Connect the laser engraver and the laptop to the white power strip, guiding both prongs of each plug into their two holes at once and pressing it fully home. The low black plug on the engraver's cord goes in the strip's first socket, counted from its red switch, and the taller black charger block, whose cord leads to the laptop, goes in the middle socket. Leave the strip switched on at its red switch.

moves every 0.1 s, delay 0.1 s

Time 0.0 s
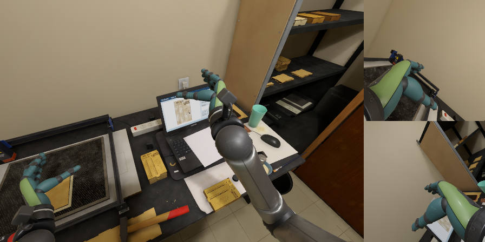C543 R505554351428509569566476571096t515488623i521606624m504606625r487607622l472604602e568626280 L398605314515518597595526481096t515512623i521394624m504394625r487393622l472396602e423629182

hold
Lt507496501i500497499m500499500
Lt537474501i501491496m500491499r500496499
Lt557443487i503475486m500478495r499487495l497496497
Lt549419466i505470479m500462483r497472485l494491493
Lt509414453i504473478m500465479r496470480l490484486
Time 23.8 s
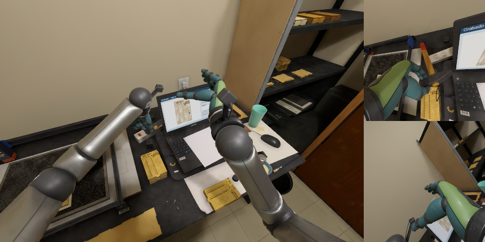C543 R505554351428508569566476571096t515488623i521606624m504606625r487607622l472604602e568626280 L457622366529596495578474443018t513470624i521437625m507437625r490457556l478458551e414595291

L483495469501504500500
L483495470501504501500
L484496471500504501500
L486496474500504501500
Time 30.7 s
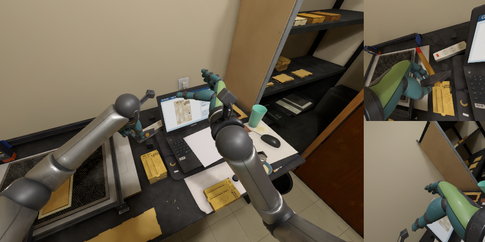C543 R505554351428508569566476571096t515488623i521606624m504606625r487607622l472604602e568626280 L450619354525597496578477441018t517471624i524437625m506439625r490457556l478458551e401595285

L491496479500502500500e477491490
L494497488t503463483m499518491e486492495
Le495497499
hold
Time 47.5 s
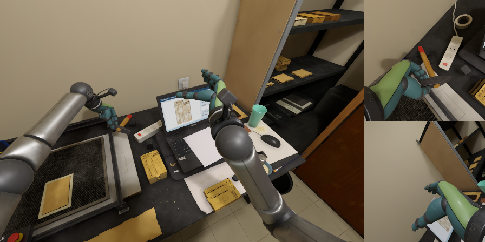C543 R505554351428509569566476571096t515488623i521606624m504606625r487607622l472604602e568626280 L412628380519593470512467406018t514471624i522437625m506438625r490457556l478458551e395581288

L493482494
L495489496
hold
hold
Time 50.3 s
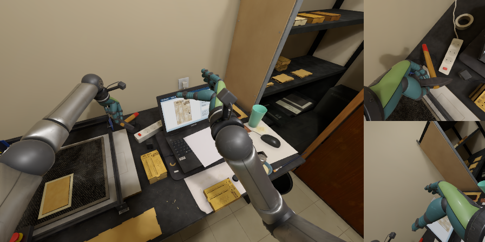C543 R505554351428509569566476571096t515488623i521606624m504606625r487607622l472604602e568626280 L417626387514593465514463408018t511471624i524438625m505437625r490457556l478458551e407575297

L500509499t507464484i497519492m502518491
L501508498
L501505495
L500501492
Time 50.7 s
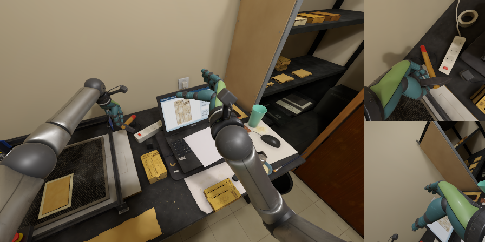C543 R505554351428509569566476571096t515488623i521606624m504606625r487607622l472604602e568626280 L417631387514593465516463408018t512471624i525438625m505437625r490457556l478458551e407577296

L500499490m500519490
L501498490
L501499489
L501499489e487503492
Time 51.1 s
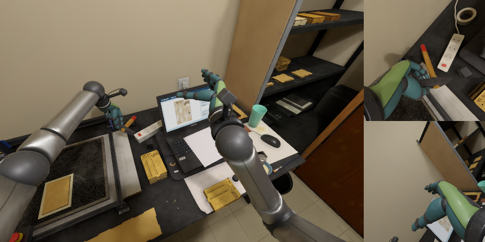C543 R505554351428509569566476571096t515488623i521606624m504606625r487607622l472604602e568626280 L417631383514593465516463408018t512471624i525438625m505437625r490457556l478458551e402580293

L501499489t507463483
L500499489
L501499490
L500497491
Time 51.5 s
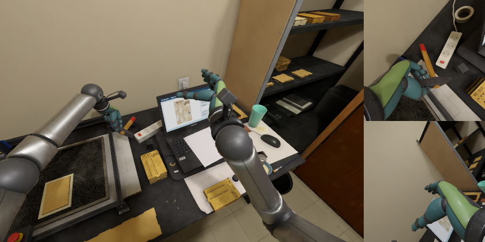C543 R505554351428509569566476571096t515488623i521606624m504606625r487607622l472604602e568626280 L417631378514593466517464408018t513471624i525438625m505438625r490457556l478458551e397582289

L500491497
L497483503
L494480501
L490481496
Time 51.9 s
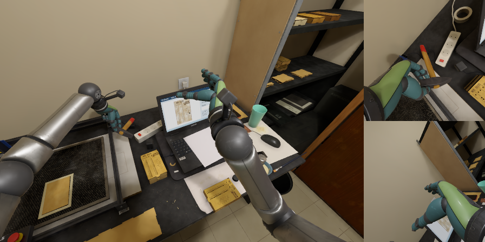C543 R505554351428509569566476571096t515488623i521606624m504606625r487607622l472604602e568626280 L417628376514593465516464408018t513471624i525438625m505438625r490457556l478458551e395582288

L488482493
L488482492
L488484492
L490486493t508463483i496520492m500519491
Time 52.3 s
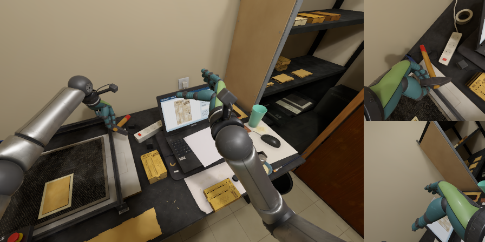C543 R505554351428509569566476571096t515488623i521606624m504606625r487607622l472604602e568626280 L412620374514593465517463408018t513471624i525438625m505438625r490457556l478458551e391579286

L494491496
hold
hold
L500499500
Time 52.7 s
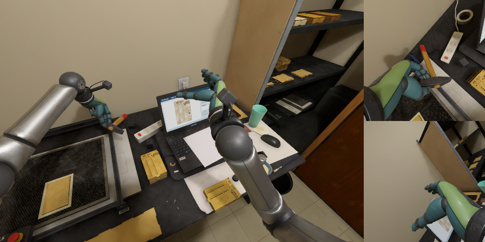C543 R505554351428509569566476571096t515488623i521606624m504606625r487607622l472604602e568626280 L409616372514593465516463408018t515471624i526438625m508438625r490457556l478458551e388578285

hold
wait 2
L508502488503501500500
L517504475506503501500
L522506465508504501500
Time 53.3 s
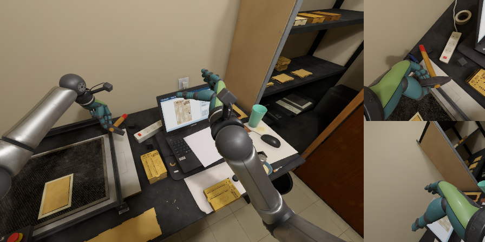C543 R505554351428509569566476571096t515488623i521606624m504606625r487607622l472604602e568626280 L412617368513594468516466407018t515471624i526438625m508438625r490457556l478458551e387580283

L525505463508505500500e478514469
L526506462508505500500e480511470
L526507461509505501500e483510471
L527507461509505501500
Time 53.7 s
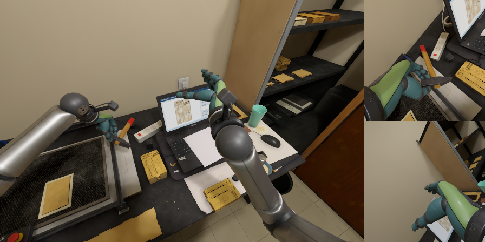C543 R505554351428508569566476571096t515488623i521606624m504606625r487607622l472604602e568626280 L422620353509597479510479403018t515471624i526438625m508438625r490457556l478458551e378586270

L526506462509505500500
L526506462509505500500
L526507462508505501500
L526507462508506501500
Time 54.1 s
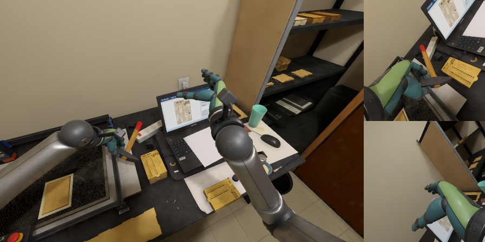C543 R505554351428508569566476571096t515488623i521606624m504606625r487607622l472604602e568626280 L434624337506600493503493400018t515471624i526438625m508438625r490457556l478458551e372591258

L525508462508508500500t507462483
L521508465508512500500
L518508469507515500500
L514508475505517500500e490494481
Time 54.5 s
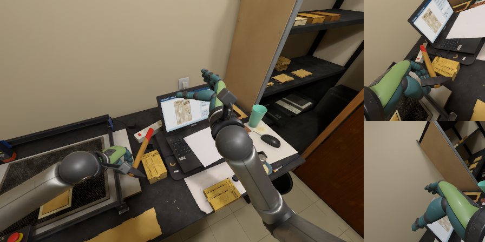C543 R505554351428508569566476571096t515488623i521606624m504606625r487607622l472604602e568626280 L444628321504600504488505401018t515471624i526438625m508438625r490457556l478458551e369594248

L511507479504517499500e490491483
L509507481504517499500e490490484
L508507481504517500500
L505507482503517500500
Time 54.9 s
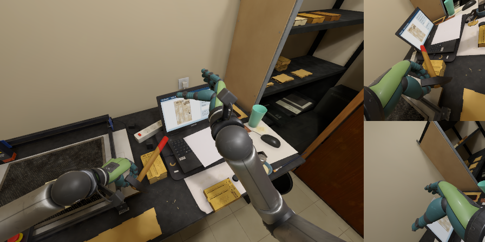C543 R505554351428508569566476571096t515488623i521606624m504606625r487607622l472604602e568626280 L449631312505599509463511408018t515471624i526438625m508438625r490457556l478458551e365591240

L502506483503517499500t508462482i494521491
L500506482502518499500
L498506482502517500500
L495506483502517500500
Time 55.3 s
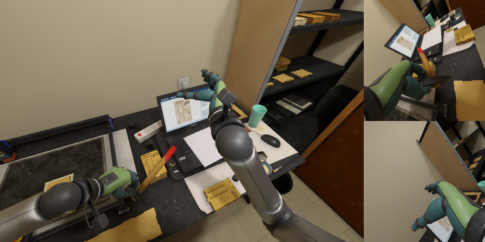C543 R505554351428509569566476571096t515488623i521606624m504606625r487607622l472604602e568626280 L450635304508599511440514421018t518471624i523437625m507439625r490457556l478458551e361585233

L492506483501517500500t503462482m498516492
L491506483501517500500
L491506483501517500500
L490506483501518501500
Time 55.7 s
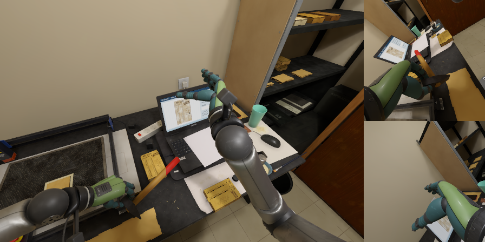C543 R505554351428509569566476571096t515488623i521606624m504606625r487607622l472604602e568626280 L447638297510599511422515440018t519471624i522437625m507440625r490457556l478458551e357577228

L490506483501518501500t501462482m498515492
L492506484501516500500
L492507486501514500500
L494511489501512500500t501462483
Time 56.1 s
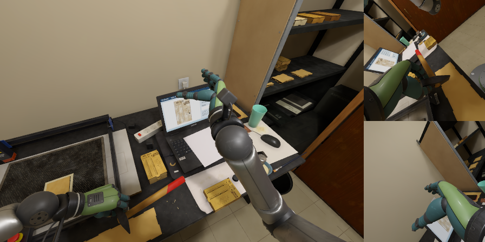C543 R505554351428509569566476571096t515488623i521606624m504606625r487607622l472604602e568626280 L443641290512599510409515461018t518471624i522437625m505440625r490457556l478458551e356570224

L496516491501509500500
L498521495500505500500
L500523499
L501516500
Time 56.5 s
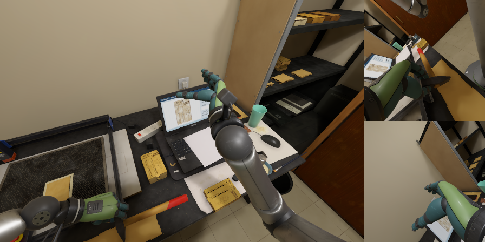C543 R505554351428509569566476571096t515488623i521606624m504606625r487607622l472604602e568626280 L441649287512599509405514471018t515471624i522437625m505439625r490457556l478458551e356572224

hold
hold
Lt502463483i498521491
hold
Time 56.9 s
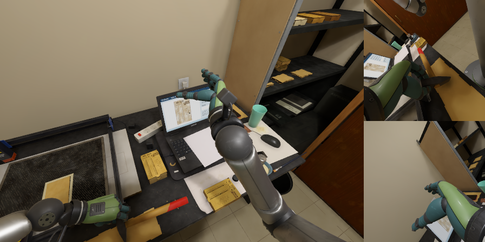C543 R505554351428509569566476571096t515488623i521606624m504606625r487607622l472604602e568626280 L441652287512599509405514471018t515471624i522437625m505439625r490457556l478458551e356574225

hold
L501500494499500499500
L503501489498501499500
L504501487498501499500
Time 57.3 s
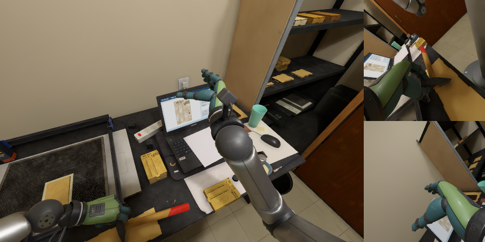C543 R505554351428509569566476571096t515488623i521606624m504606625r487607622l472604602e568627280 L442652285513599508405514471018t512471624i522437625m505437625r490457556l478458551e356574224

L504502489499501499500
L502506494499501499500
L500510499499501499500
L499512503
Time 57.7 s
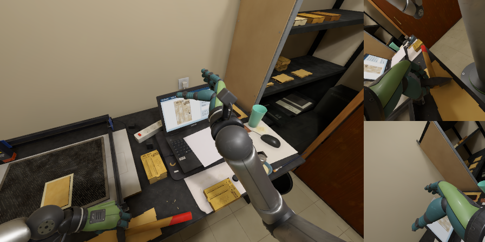C543 R505554351428508569566476571096t515488623i521606624m504606625r487607622l472604602e568626280 L443654282514599506405515473018t512471624i522438625m505437625r490457556l478458551e356574224

L498513505m500519491
L498513506
L498513506
L498512506
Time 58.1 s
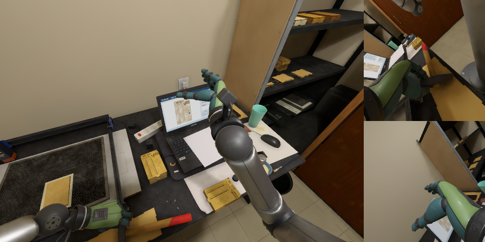C543 R505554351428509569566476571096t515488623i521606624m504606625r487607622l472604602e568626280 L442659284514599506405515473018t512471624i522438625m505437626r490457556l478458551e357577225

L498512506
L498513505e502505507
L499511504
L499507503
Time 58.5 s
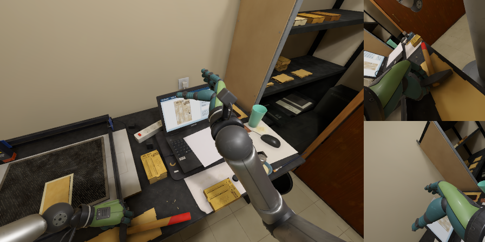C543 R505554351428509569566476571096t515488623i521606624m504606625r487607622l472604602e568626280 L441665286514599505405515473018t512471624i522438625m505437626r490457556l478458551e359580228

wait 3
Lt506464484i499520492m500520490
hold
hold
Lt502480494i498510497m500510496
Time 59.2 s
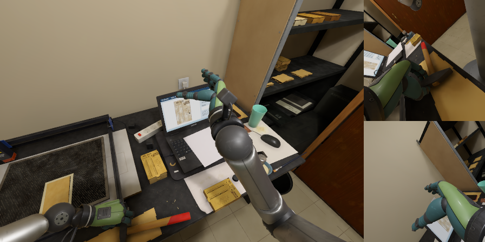C543 R505554351428509569566476571096t515488623i521606624m504606625r487607622l472604602e568627280 L441666287514599506405515473018t514471624i524438625m505437626r490457556l478458551e359581229

Lt499500500i499500500m500500501
Lt499501500i499499500m500499500
Lt499501500i499499500m500498500
Lt500501500i499498500m500498499
Lt500502499m500498499
Lt501508499i500491499m500493499r500500503l500502503
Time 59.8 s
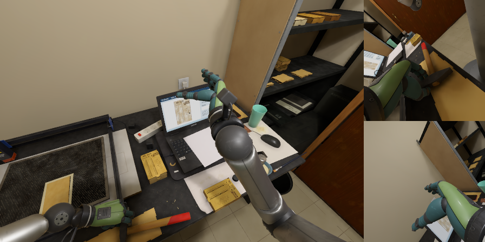C543 R505554351428509569566476571096t515488623i521606624m504606625r487607622l472604602e568627280 L441666287514599506405515473024t513473624i523435625m505434627r490457556l478458551e359581229

Lt502508500i501490500m501491500r500501504
Li501493500r500503505l501502506
Lt501502501m501497500r500502505l500500504
Lt501500500r500500504l500500502
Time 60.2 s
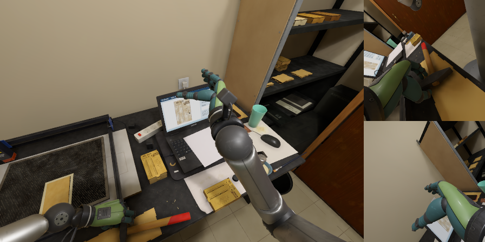C543 R505554351428509569566476571096t515488623i521606624m504606625r487607622l472604602e568627280 L441666287514599506405515473040t514481624i523425625m506426626r490459560l478460554e359581229

Lm500500499r500499503l500500502
Lr500500502
Lr500500502
L500495500r500501501l501500501
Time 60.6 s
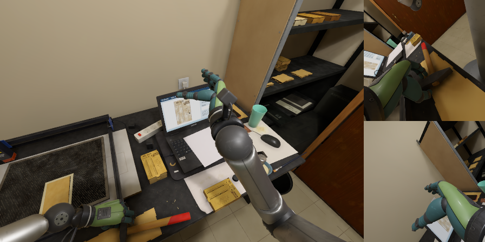C543 R505554351428509569566476571096t515488623i521606624m504606625r487607622l472604602e568627280 L441666287514599506405515473041t515481624i523425625m506425625r490459565l478460558e359581229

L500486500
L500479500
L500476500l500501501
L500480500
